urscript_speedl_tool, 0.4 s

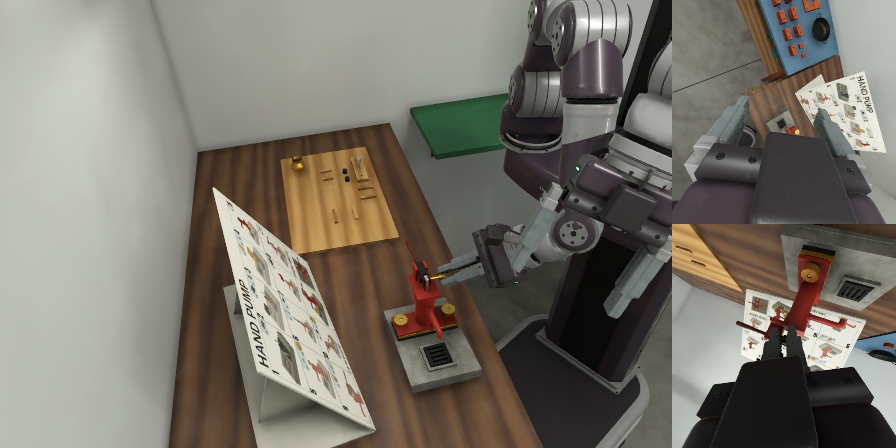R 143 660 606, -77 61 20, 18 51 -84, 12. L 210 413 362, -43 86 -28, -86 -30 41, 94. Base. Camera 815, -5 66 75, 100 8 0

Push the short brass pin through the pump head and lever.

speedl(in_tool([-0.026, -0.002, 0.027, 0.00, 0.00, 0.00]), a=5) # right
rq_move(254) # right
speedl(in_tool([0.000, 0.000, 0.000, 0.00, 0.00, 0.00]), a=5) # left
rq_move(0) # left
set_base([0.000, 0.000, 0.000])
